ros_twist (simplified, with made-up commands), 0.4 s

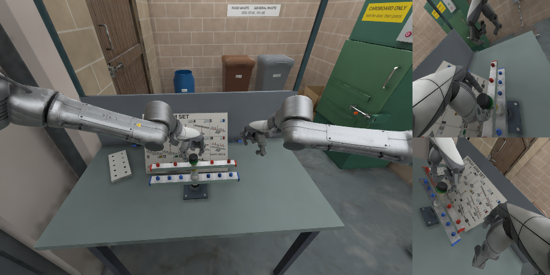R 626 -212 243, 1 1 -100, 88 47 1, 29, tips 15 19 122, 17 81 123, 7 47 80, -11 43 71. L 633 12 211, -1 1 -100, -54 84 2, 29, tips 14 -20 134, 16 -82 135, 7 -47 80, -11 -44 71. Base. Head -4 37. Camera 143 -8 669, 80 -5 -60, -6 -100 0

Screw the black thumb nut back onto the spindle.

right_twist: {linear: {x: 0.001, y: 0.003, z: 0.000}, angular: {x: 0.00, y: 0.00, z: 0.00}}
right_gripper: {position: 0.029}
right_thumb: {thumb_x: 0.000, thumb_y: 0.000, thumb_z: 0.000}
right_index: {index_x: 0.000, index_y: 0.000, index_z: 0.000}
right_middle: {middle_x: 0.000, middle_y: 0.000, middle_z: 0.000}
right_ring: {ring_x: 0.000, ring_y: 0.000, ring_z: 0.000}
left_twist: {linear: {x: 0.006, y: 0.003, z: -0.001}, angular: {x: 0.00, y: -0.01, z: 1.67}}
left_gripper: {position: 0.028}
left_thumb: {thumb_x: 0.000, thumb_y: 0.000, thumb_z: 0.000}
left_index: {index_x: 0.000, index_y: 0.000, index_z: 0.000}
left_middle: {middle_x: 0.000, middle_y: 0.000, middle_z: 0.000}
left_ring: {ring_x: 0.000, ring_y: 0.000, ring_z: 0.000}
cmd_vel: {linear: {x: 0.000, y: 0.000}, angular: {z: 0.000}}
head: {pan: 0.00, tilt: 0.00}
